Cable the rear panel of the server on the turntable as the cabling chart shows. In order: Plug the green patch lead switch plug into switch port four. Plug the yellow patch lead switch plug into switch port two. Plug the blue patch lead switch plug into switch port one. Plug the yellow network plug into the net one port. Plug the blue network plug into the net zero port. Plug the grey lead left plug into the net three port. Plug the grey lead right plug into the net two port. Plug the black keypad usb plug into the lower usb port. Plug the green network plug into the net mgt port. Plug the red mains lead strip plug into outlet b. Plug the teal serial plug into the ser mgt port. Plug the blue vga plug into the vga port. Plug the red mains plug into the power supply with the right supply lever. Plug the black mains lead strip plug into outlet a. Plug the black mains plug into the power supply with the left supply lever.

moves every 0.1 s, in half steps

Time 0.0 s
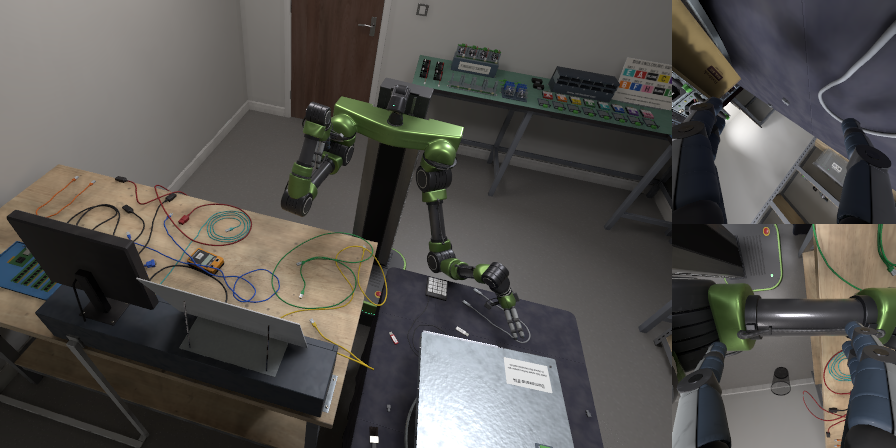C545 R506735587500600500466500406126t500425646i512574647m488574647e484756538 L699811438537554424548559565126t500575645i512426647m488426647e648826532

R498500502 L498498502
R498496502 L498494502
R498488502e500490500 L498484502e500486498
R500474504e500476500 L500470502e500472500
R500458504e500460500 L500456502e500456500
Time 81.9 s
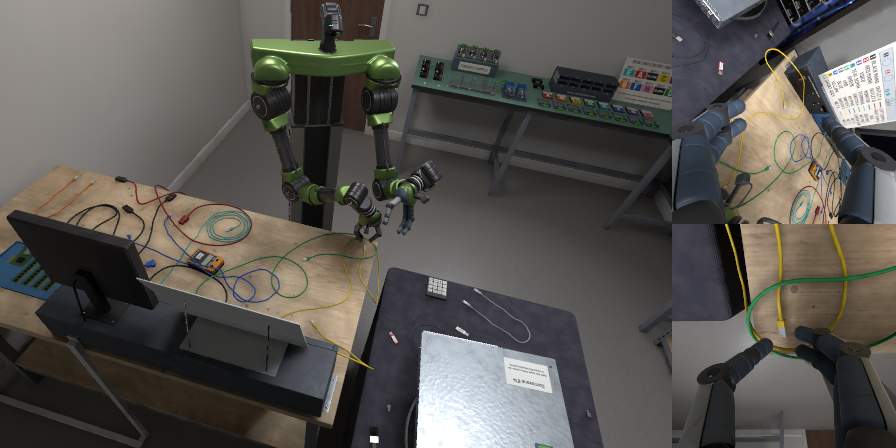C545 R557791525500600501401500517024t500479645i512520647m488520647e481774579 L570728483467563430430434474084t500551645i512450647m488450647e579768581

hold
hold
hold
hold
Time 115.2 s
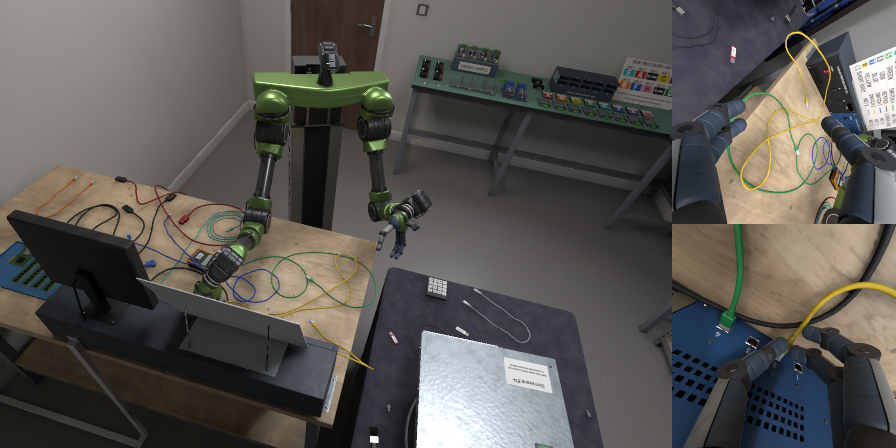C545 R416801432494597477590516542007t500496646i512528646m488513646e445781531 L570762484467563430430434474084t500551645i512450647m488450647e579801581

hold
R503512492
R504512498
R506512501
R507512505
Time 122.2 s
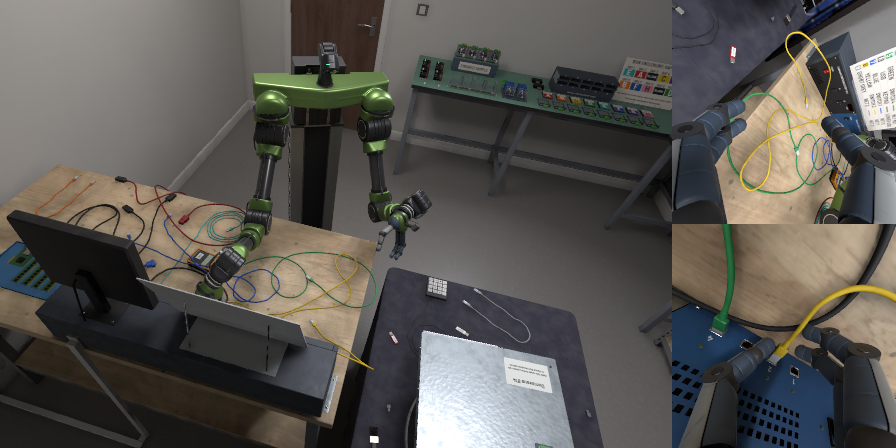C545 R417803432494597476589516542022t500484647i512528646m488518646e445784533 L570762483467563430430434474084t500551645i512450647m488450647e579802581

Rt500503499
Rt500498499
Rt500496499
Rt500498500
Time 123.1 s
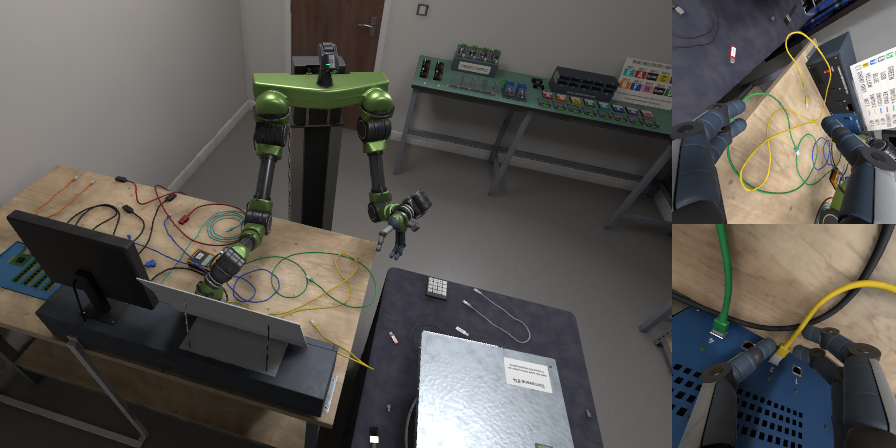C545 R417803432493596473592516536023t500482646i512528646m488517646e445784533 L570762483467563430430434474084t500551645i512450647m488450647e579802581

R502504498485530494500
R500502498489522495500
R500500500494514497500
hold
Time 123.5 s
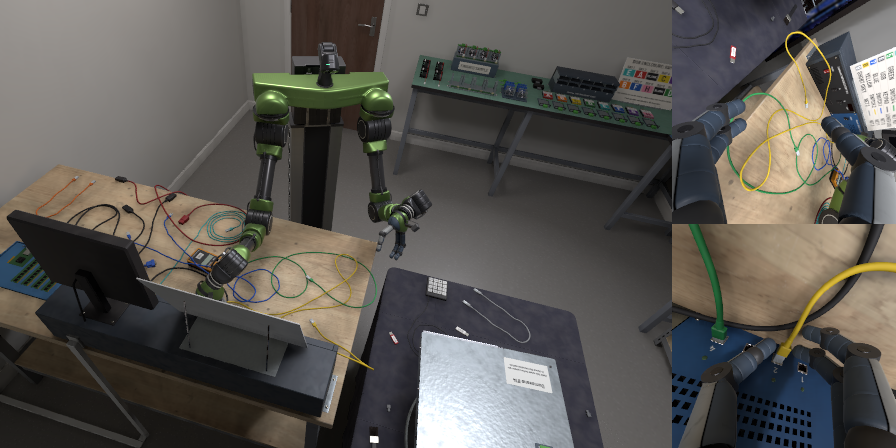C545 R417803431492595469596516524023t500482646i512528646m488517646e446784533 L570762483467563430430434474084t500551645i512450647m488450647e579802581

hold
hold
hold
Rt500509500m500488498
hold
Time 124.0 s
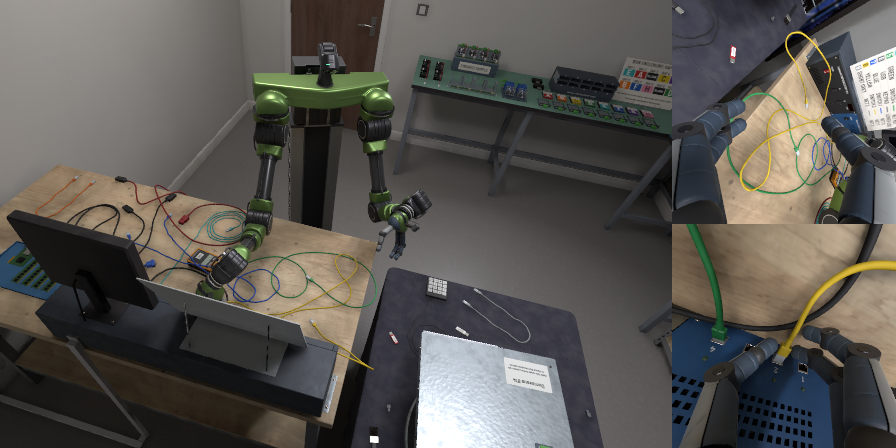C545 R417803431492595469596516523016t500486646i512528646m488512646e446784533 L570762483467563430430434474084t500551645i512450647m488450647e579802581

hold
Rt500507499m500488497
Rt500510497m500486495
Rt500512496
Rt500514494
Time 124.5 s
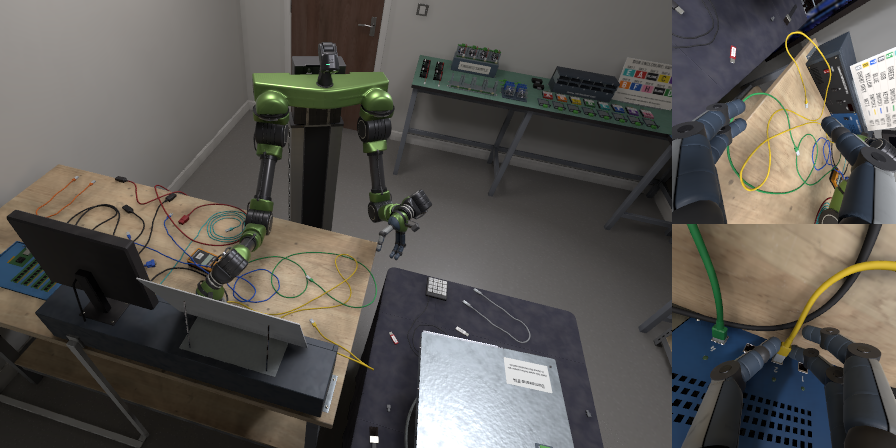C545 R417803431492595469596516523014t500489647i512528646m488511647e446784533 L570762483467563430430434474084t500551645i512450647m488450647e579802581

Rt500516492
Rt500517491
hold
hold
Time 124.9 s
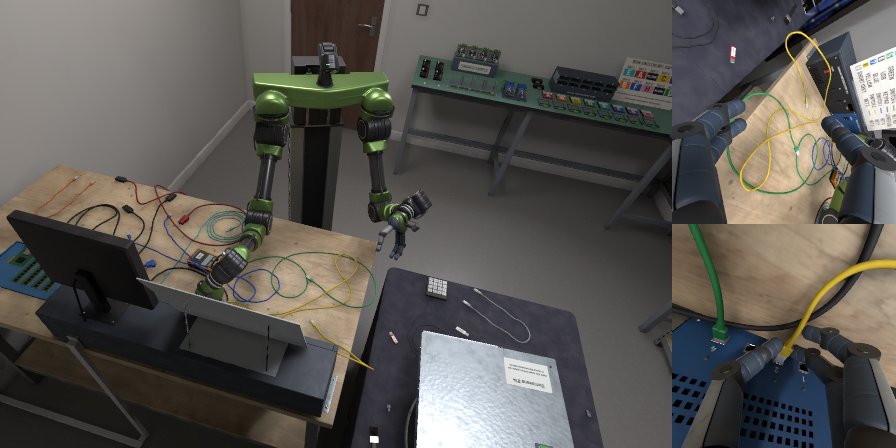C545 R417803431492595469596516523012t500491645i512528646m488512647e446784533 L570762483467563430430434474084t500551645i512450647m488450647e579802581

R502496502506500499500
R502494502512500499500
R502494500516500496500
R502492500516500496500
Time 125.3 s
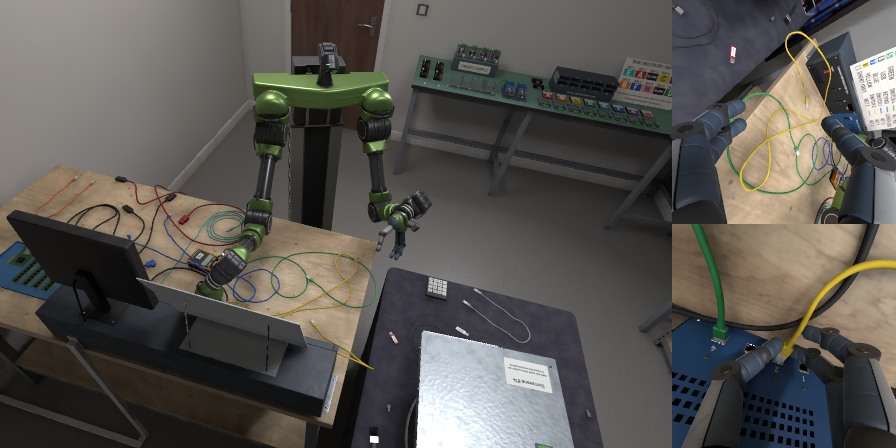C545 R417803431493596473596514524012t500491645i512528646m488512647e446782531 L570762483467563430429434474084t500551645i512450647m488450647e579802581

R500494498
R500496498504500500500
R500498496
hold
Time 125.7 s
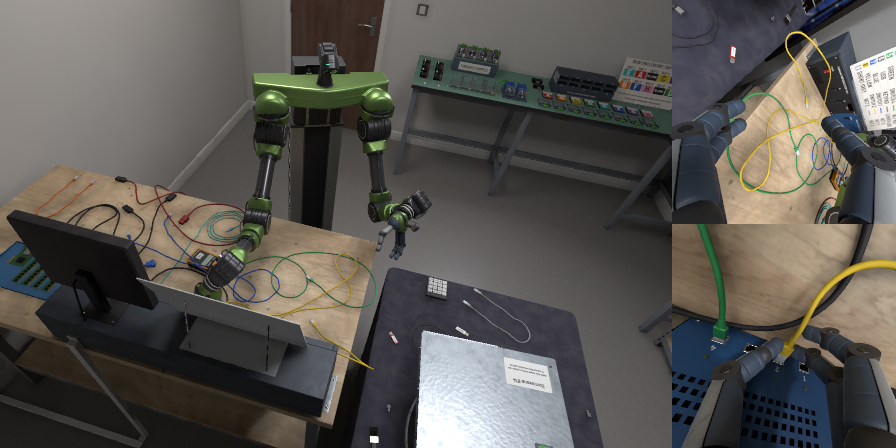C545 R416803431494597477596511524012t500491645i512528646m488513647e445779529 L570762483467563430429434474084t500551645i512450647m488450647e579802581

R501496496498500500500
hold
hold
R500496498
R498496500
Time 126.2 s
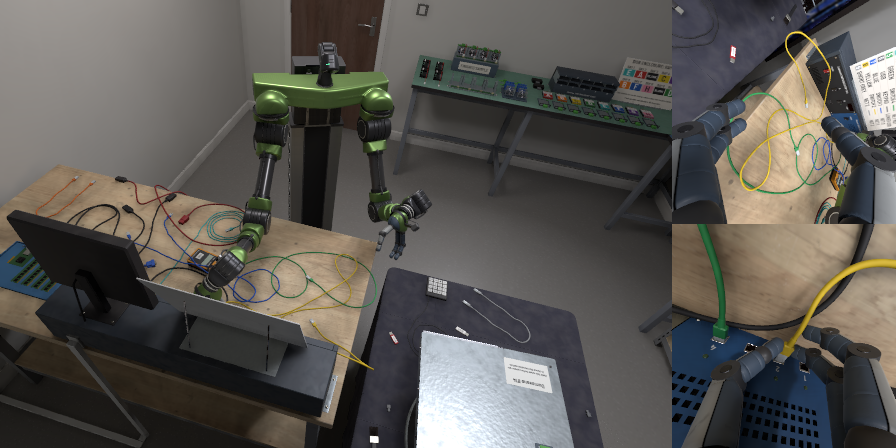C545 R416803431495597477596511524012t500492645i512528646m488513647e445779529 L570762483467563430429434474084t500551645i512450647m488450647e579802581

hold
R498496498
hold
R498496496
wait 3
R500496502498498502500
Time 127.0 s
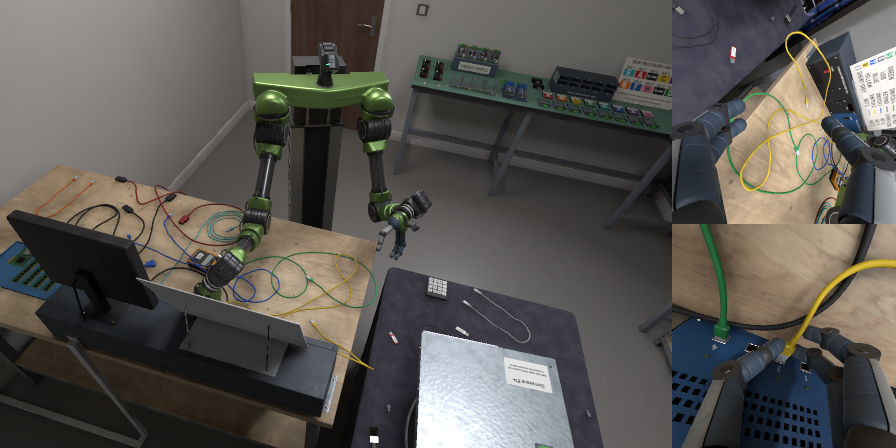C545 R416803431495597477596511524011t500493645i512528646m488514648e445779529 L570762483467563430430434474084t500551645i512450647m488450647e579802581

R500496504498496502500
R499496506498494502500
R497496504498494500500
R496496502498494500500
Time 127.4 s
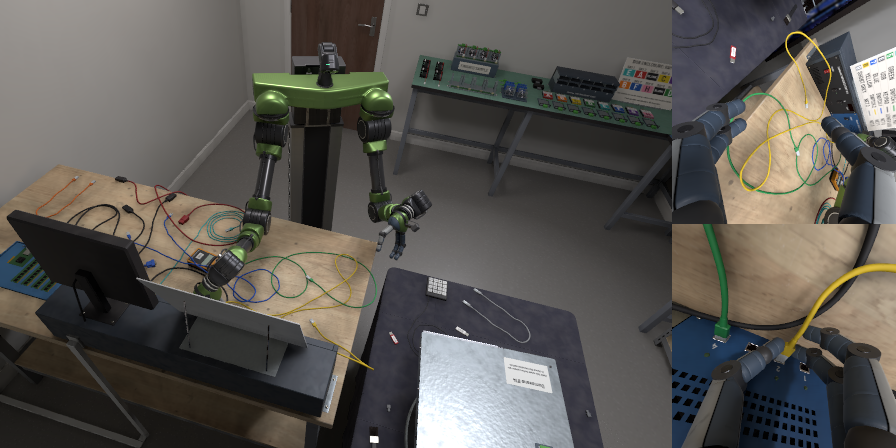C545 R416803431495597476596512527011t500493645i512528646m488514648e445780530 L570762483467563430430434473084t500551645i512450647m488450647e579802581

R496496499500494500500
R496496497
R495496495
hold
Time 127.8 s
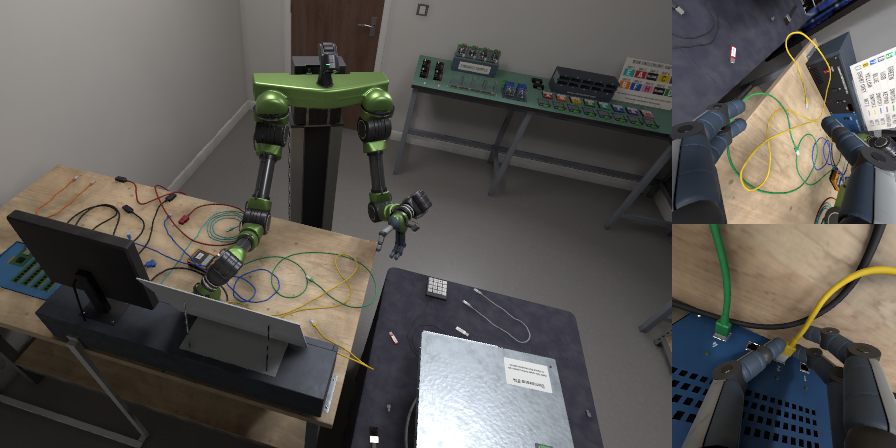C545 R416803430496597476595511530011t500493644i512528646m488515648e444780530 L570762483467563430430434474084t500551645i512450647m488450647e579802581

hold
hold
R496496497
R495498495
R495498493
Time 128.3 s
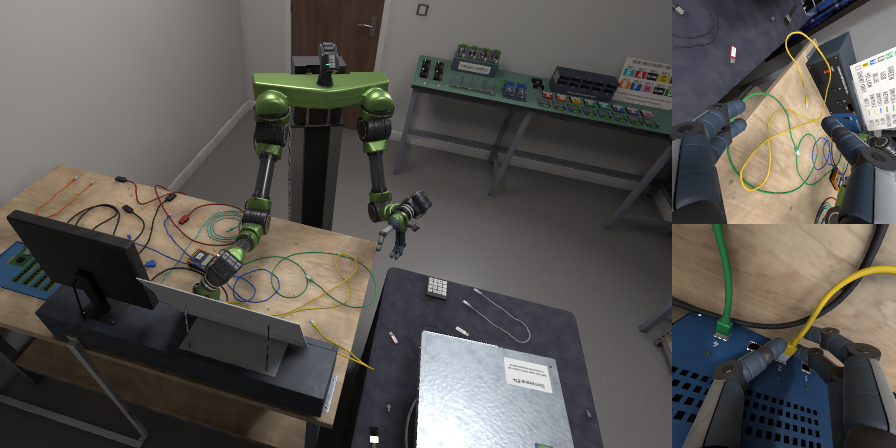C545 R415803430496597477595511530010t500494644i512528646m488516648e444780530 L570762483467563430430434474084t500551645i512450647m488450647e579802581

R495498491
R495498491
R495498489
Rt500494502
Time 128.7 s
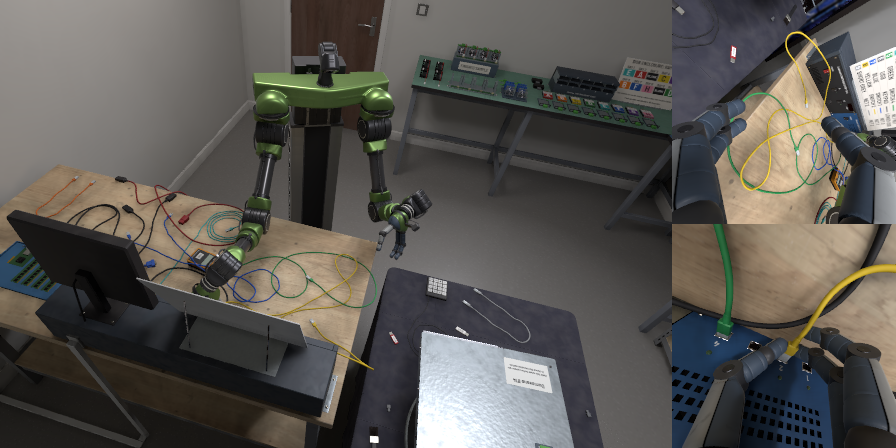C545 R415803430496597476595511530010t500495644i512528646m488516648e444779529 L570762483467563430430434474084t500551645i512450647m488450647e579802581

Rt500490504
Rt500487504
Rt500489503
Rt500493501
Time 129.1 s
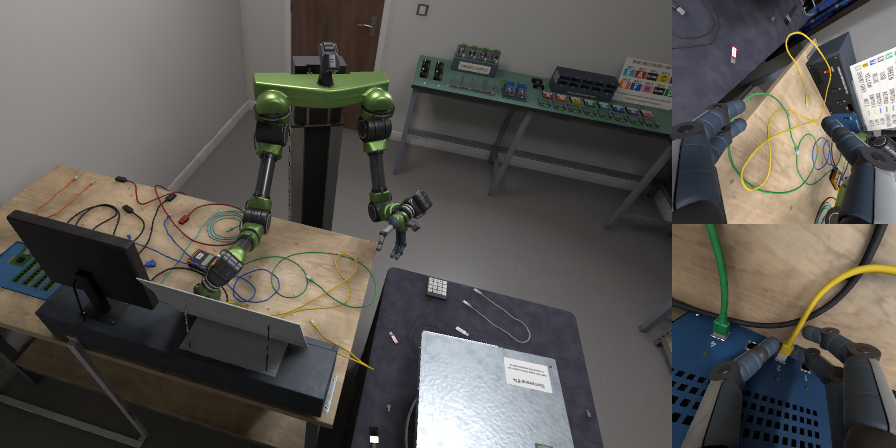C545 R416803430495597475595512528017t500486648i512528646m488512647e445779529 L571762483467563430430434474084t500551645i512450647m488450647e579802581

Rt500498499
Rt500487499m500506500
Rt500483499m500511500
Rt500482500m500513500
Rt500479500m500508500
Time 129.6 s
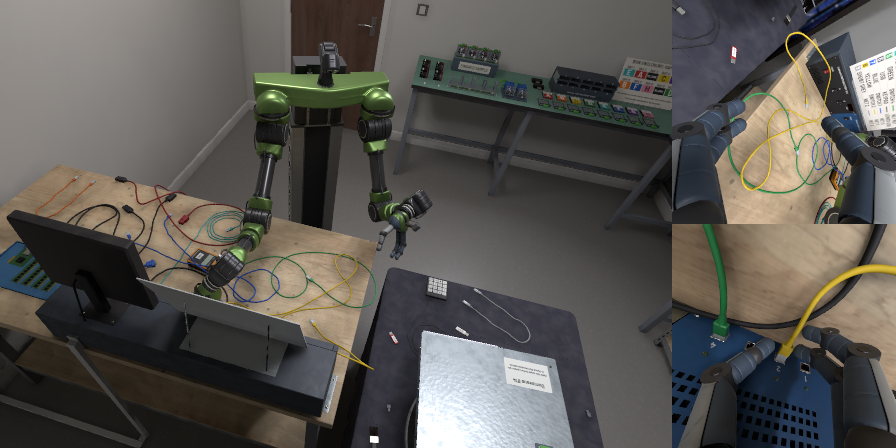C545 R416803430494597474595513527027t500480646i512528646m488520647e445780530 L571762483467563430430434474084t500551645i512450647m488450647e579802581

Rt500476501m500499500
Rt500478501m500495500
Rt500481503m500494500
Rt500485504
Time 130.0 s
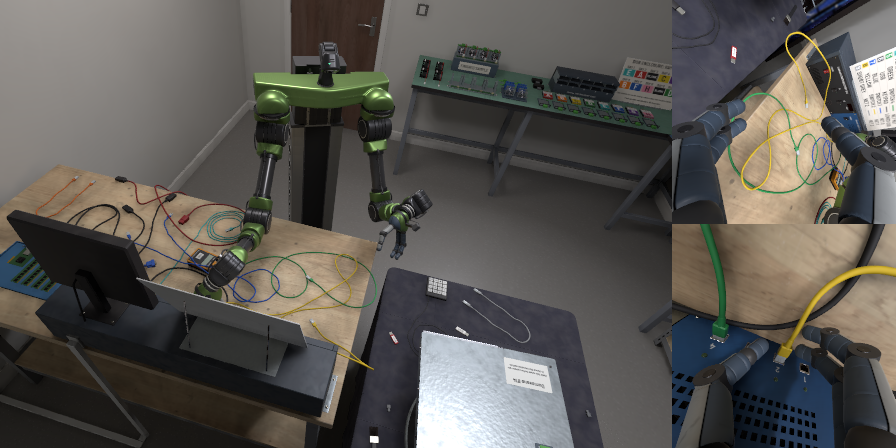C545 R416803430494597475595513527032t500474646i512528646m488518647e445780530 L571762483467563430430434474084t500551645i512450647m488450647e579802581

Rt500491505
Rt500492504
Rt500492503
Rt500491502m500499500
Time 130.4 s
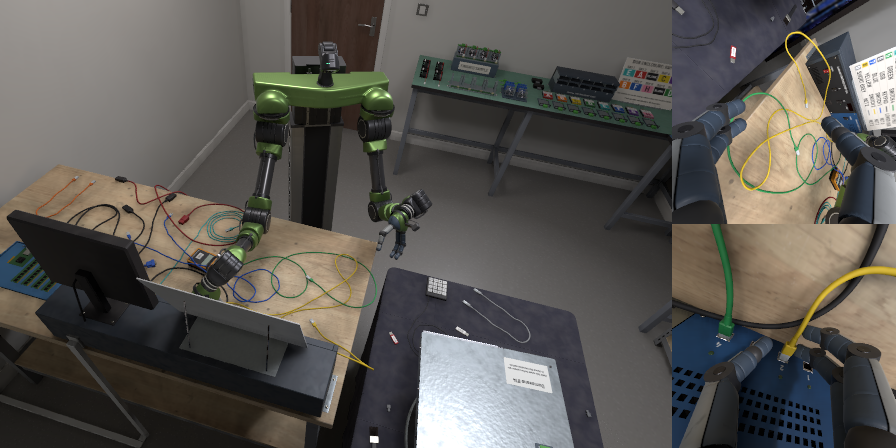C545 R415802430494597475595512527027t500478649i512528646m488518648e444779529 L570762483467563430430434474084t500551645i512450647m488450647e579801581

Rt500489500m500497500
Rt500488498m500495500
Rt500487496m500494499
R495498489t500488495m500494498
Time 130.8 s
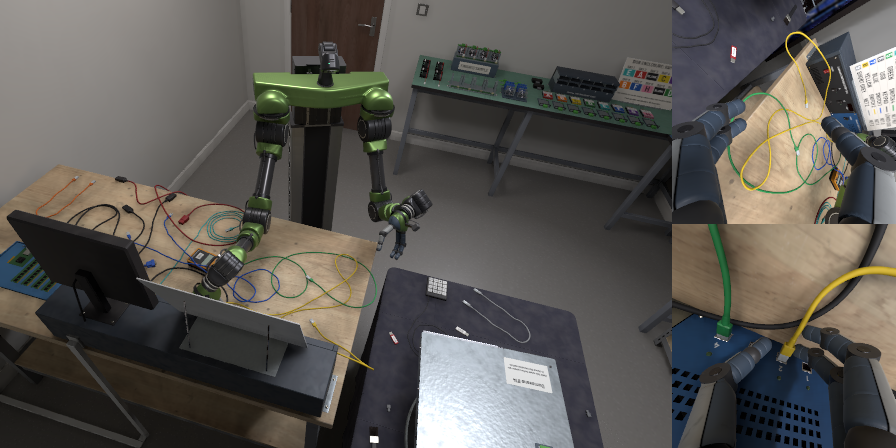C545 R416803430494597475595513527028t500477647i512528646m488515648e445780530 L570762483467563430430434474084t500551645i512450647m488450647e579802581

R497496494502496498500t500488496
R498494502502498498500t500490500m500500499
R501494510504500498500t500492503m500504500
R504494516506502499500t500494503m500507501
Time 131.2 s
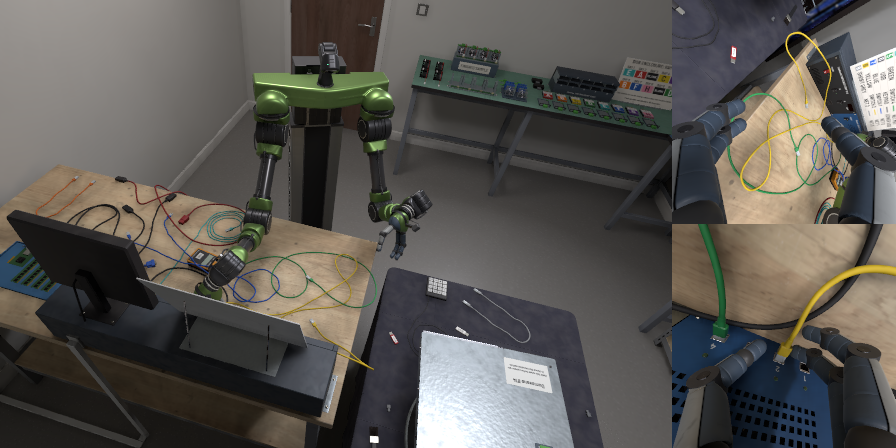C545 R416803430494596474596513526033t500471645i512528646m488514646e445781531 L570762483467563430430434474084t500551645i512450647m488450647e579802581

R507496521504492501500t500494502m500505501
R509498523504482503500t500496501m500501501
R509498525503472506500m500499500
R507498523503470508500m500499499
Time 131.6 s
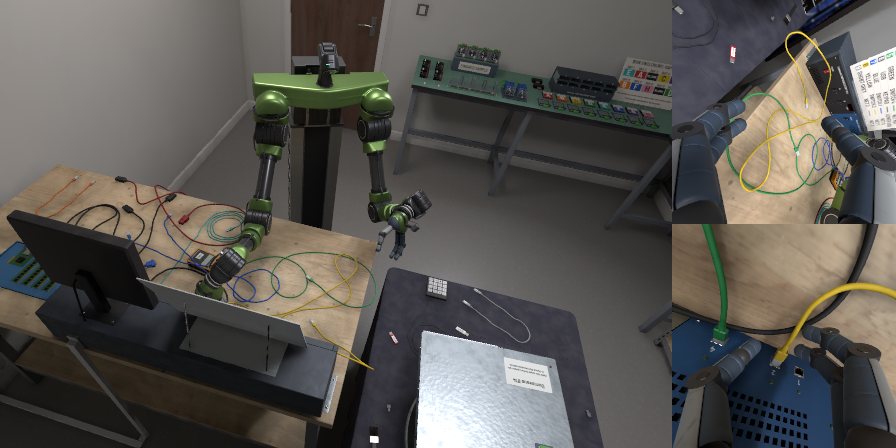C545 R417803433494597476594514532041t500465647i512528646m488518648e446783533 L570762483467563430430434474084t500551645i512450647m488450647e579802581

R504498518501476506500
hold
R501498506500494502500
hold
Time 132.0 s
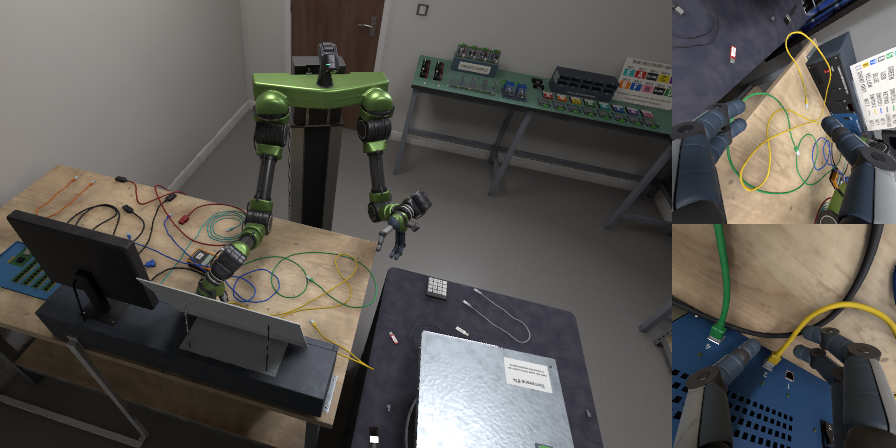C545 R418803435494597476589516542041t500464647i512528646m488517647e446786535 L570762483467563430430434474084t500551645i512450647m488450647e579802581

hold
hold
Rt500518499m500484495
Rt500522499
Rt500522498m500487496
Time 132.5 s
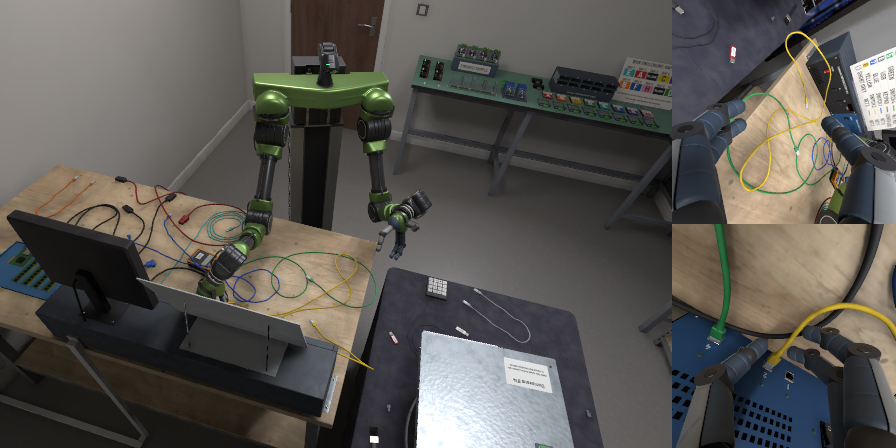C545 R418803436494597476589516542028t500473647i512528646m488510644e446786535 L570762483467563430430434474084t500551645i512450647m488450647e579802581

Rt500514498
Rt500509498
Rt500510498
Rt500513496
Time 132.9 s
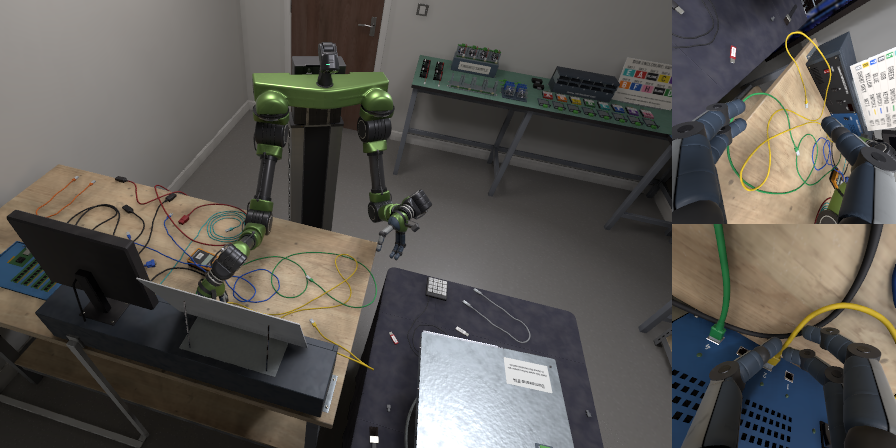C545 R418803436494597476589516542009t500490646i512528646m488505643e446786535 L570762483467563430430434474084t500551645i512450647m488450647e579802581

Rt500511496
Rt500503498
Rt500500499
hold
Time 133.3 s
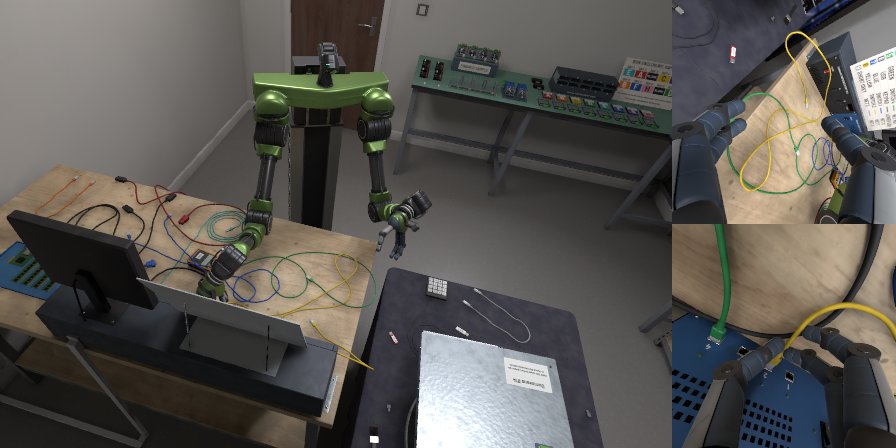C545 R418803436494597476589516542008t500492645i512528646m488505643e446786535 L570762483467563430430434474084t500551645i512450647m488450647e579802581

hold
hold
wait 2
R500496500
R500496498
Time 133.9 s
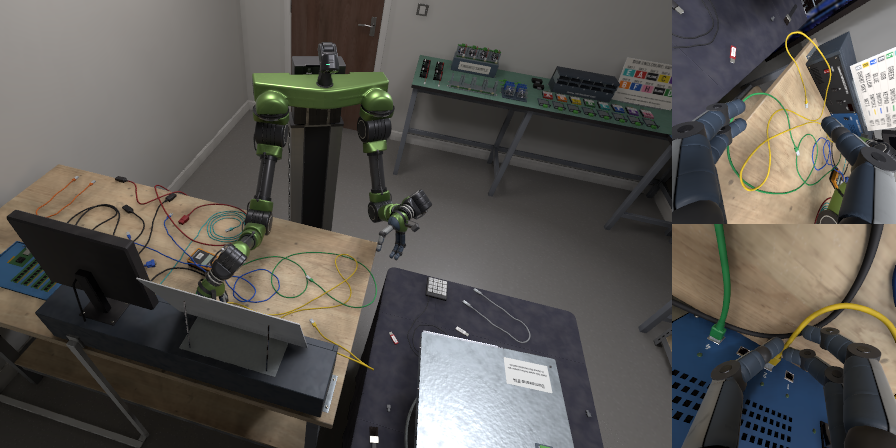C545 R418803435494597476589516542008t500491645i512528646m488505643e446786535 L570762483467563430430434474084t500551645i512450647m488450647e579802581

R500496496
R499496494
R497496494
R497496492
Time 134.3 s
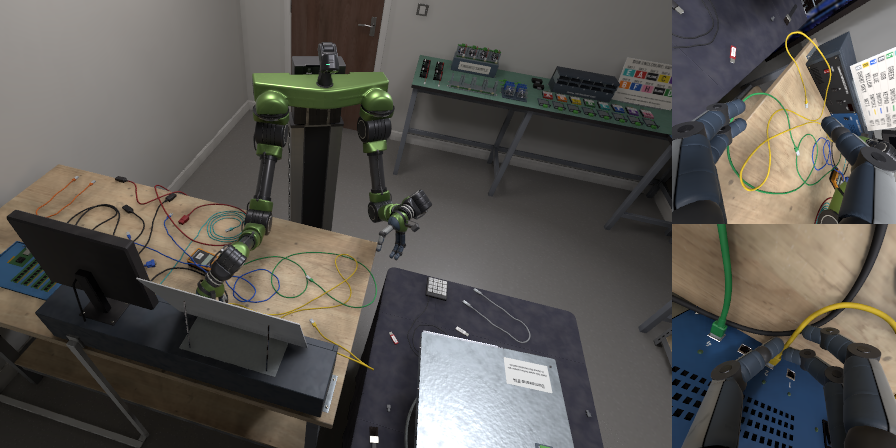C545 R417803434494597476589516542008t500491645i512528646m488505643e446785535 L570762483467563430430434474084t500551645i512450647m488450647e579802581

R497496492
hold
R500498496
Rt500502499
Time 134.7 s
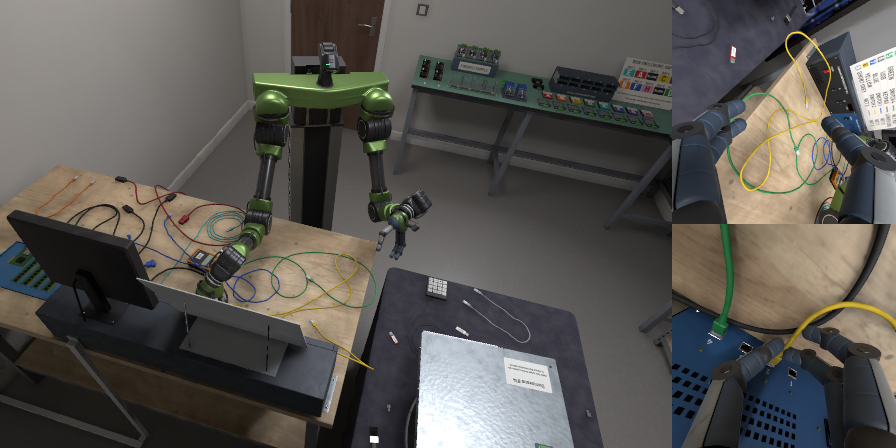C545 R417803434494597476589516542008t500492645i512528646m488505643e445785534 L570762483467563430430434474084t500551645i512450647m488450647e579802581

Rt500503499
hold
Rt500504499m500491497
Rm500487495
Rt500489500i500489500m500507502
R500498502t500487500m500515504
R501498506t500487500i500490500m500517504
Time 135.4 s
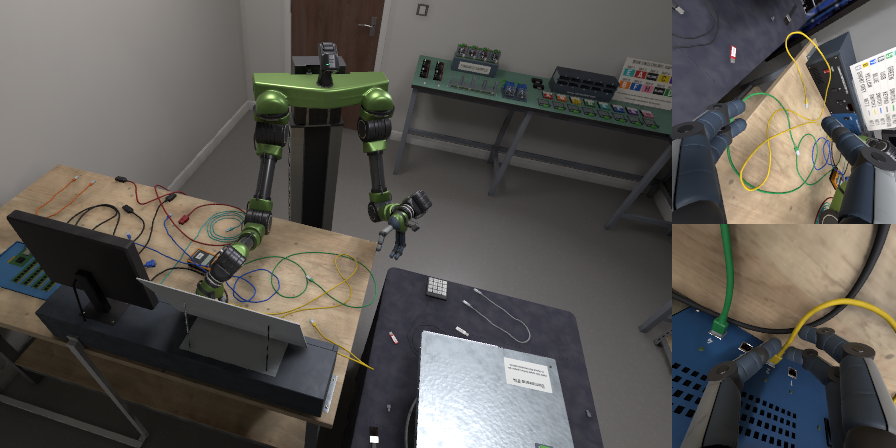C545 R417802433494597476589516542014t500485645i512522647m488511645e445784534 L570762483467563430430434474084t500551645i512450647m488450647e579802581

Rt500491500i500493499m500510502
Rt500499500i500494499m500501500
R501494512t500503500i500494499m500497499
R502490516t500504500
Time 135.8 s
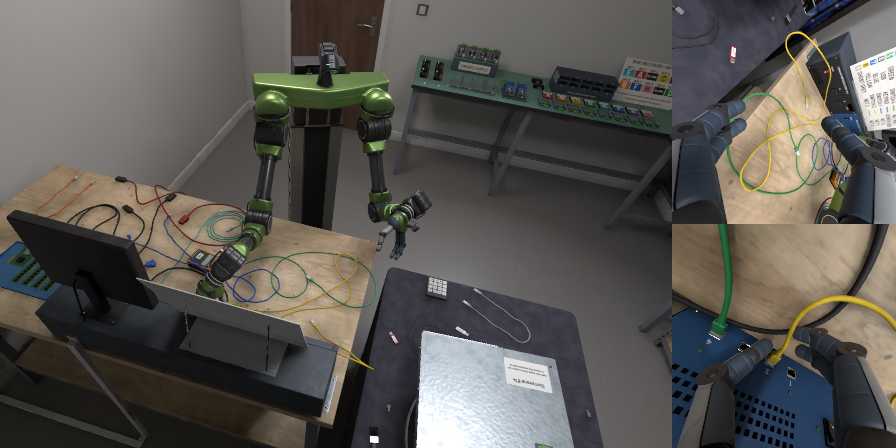C545 R418802434494597476589516542021t500479645i512517647m488519647e446785534 L570762483467563430430434474084t500551645i512450647m488450647e579802581

R505484524m500498500
R506474530
R509446541
R512416549i500499499
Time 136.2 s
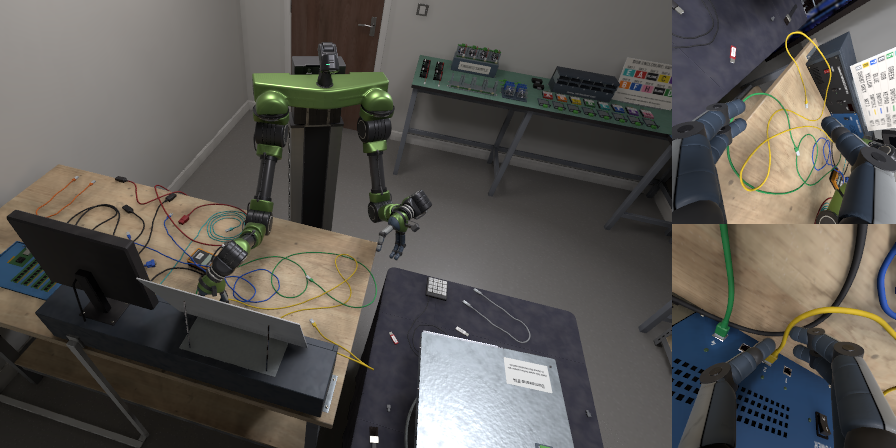C545 R418799438494597476589516542017t500482645i512514646m488517647e446787536 L570762483467563430430434474084t500551645i512450647m488450647e579802581

R515392555i500501500
R515388553i500502500
R511414541i500503501
hold
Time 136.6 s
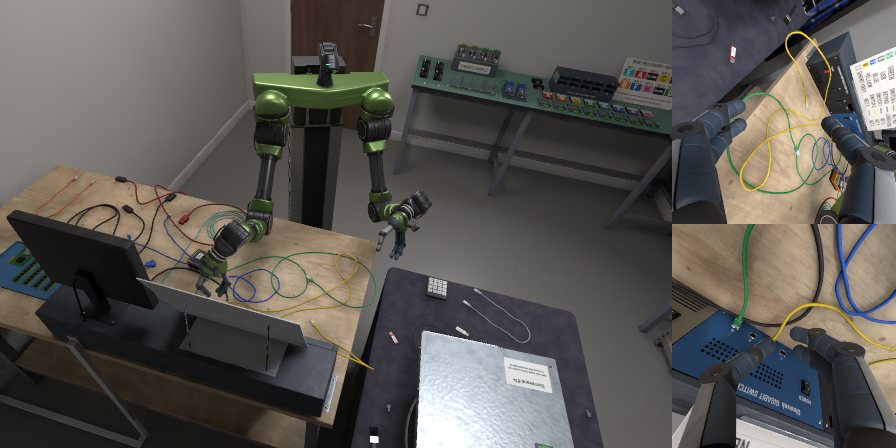C545 R420783446494597475589517542017t500482645i512515646m488517647e446785535 L570762483467563430430434474084t500551645i512450647m488450647e579802581

hold
hold
hold
hold
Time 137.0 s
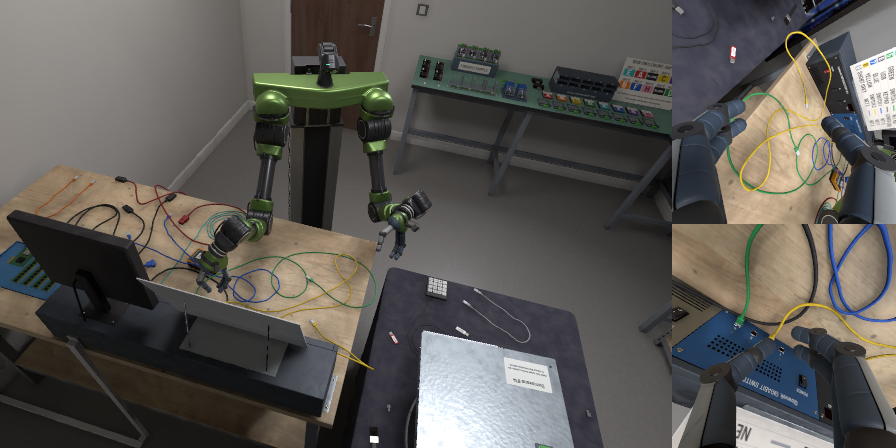C545 R420781447494597476589516542018t500482645i512516647m488517647e446785534 L570762483467563430430434474084t500551645i512450647m488450647e579802581

R484486504495508489500 L486502502501502494500t500496500i500504500m500504500
R468474506487518475500 L470504500504506487500t500488500i500512500m500512500
R449460508475532459500 L451506498508512481500t500488500i500512500m500512500
R435452512465542446500 L439508497511516474500t500488500i500512500m500512500
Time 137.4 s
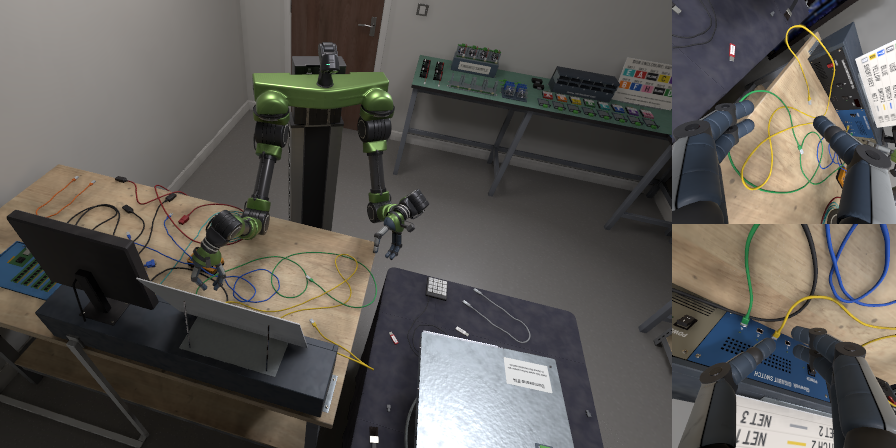C545 R416777447504595468595506531018t500482645i512516647m488517647e442784533 L565763483469567433424440475062t500540645i512461647m488461647e578801580

R425440515458550439500 L431510498515518472500t500488500i500512500m500512500
R418430520454552435500 L429512497517518472500t500488500i500512500m500512500
R414422525452554435500 L427512499519516473500t500488500i500512500m500512500
R411416529450552436500 L427512497519516475500t500496499i500503499m500503499
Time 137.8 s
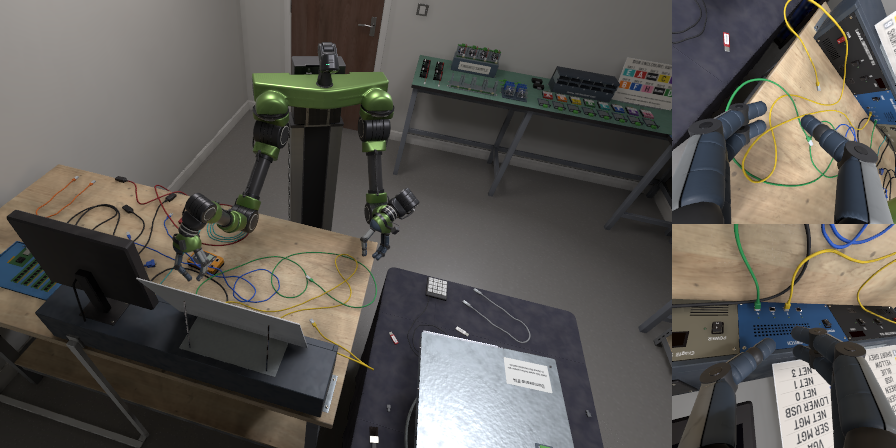C545 R404766449522579442597477506018t500482645i512517647m488517647e430783536 L554765482474577442414454477035t500526646i512474647m488474647e573798573

R412410535450552436500 L425512499521514477500t500485495i500512497m500512497
R410404539448552438500 L425512499522514479500t500497500i500503500m500503500
R411400547448550438500 L426512501524514481500t500487496i500510497m500510497
R410398551446550438500 L428510501524512483500t500502502i500500501m500500501
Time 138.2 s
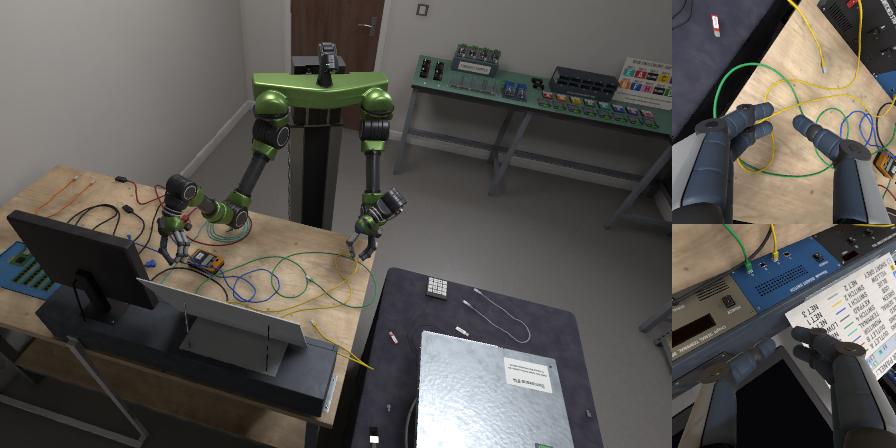C545 R389751454524550417583445491018t500482645i512517647m488517647e418783541 L542768482479586454408467480017t500516643i512482645m488482645e567793566

R413396559446548436500 L428510501526510485500t500494498i500506499m500506499
R413396565446548434500 L426510503527510487500t500484493i500514496m500514496
R416396573445546432500 L426510503525508487500t500504502i500498501m500498501
R417398579445544430500 L426510503525508489500
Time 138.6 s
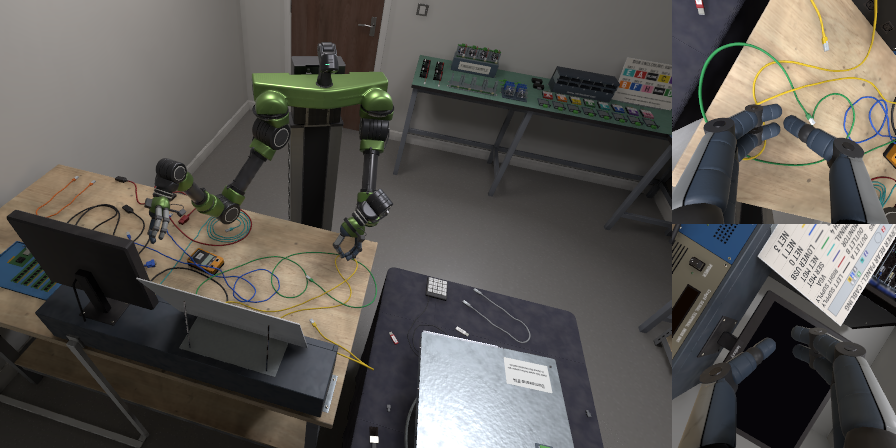C545 R375734464512516402555417493018t500482645i512517647m488517647e408784549 L531770482484593468405477480008t500512642i512487644m488487644e560788560

R420400582447540428500 L424510505525506489500t500513505
R422404586449538428500 L424510505525506491500
R424410590450534424500 L424512505525504491500
R427416594452532421500 L424512505523504493500
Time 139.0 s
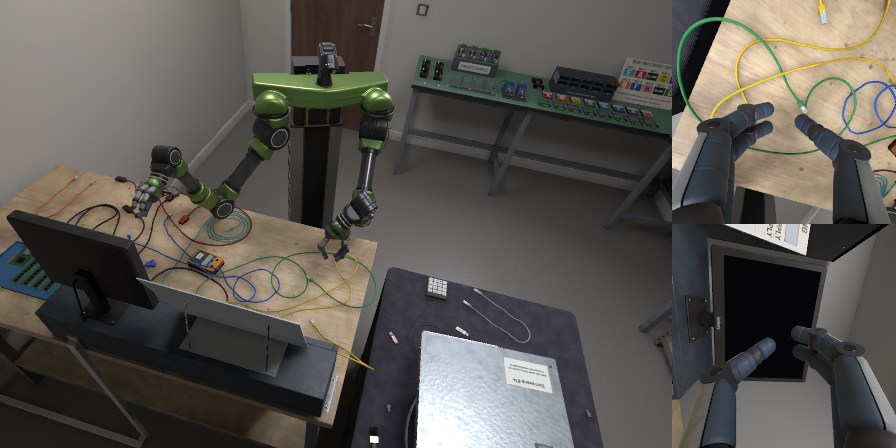C545 R362719476492488401519402511018t500482645i512517647m488517647e401785558 L518772482489598482403485481023t500521645i512481646m488481646e552783556

R429424595456528419500 L424512505521502493500
R431432595459526416500 L424512507521502493500
R435440595463522414500 L424512507519500494500
R437448592465520412500 L426514507519500494500
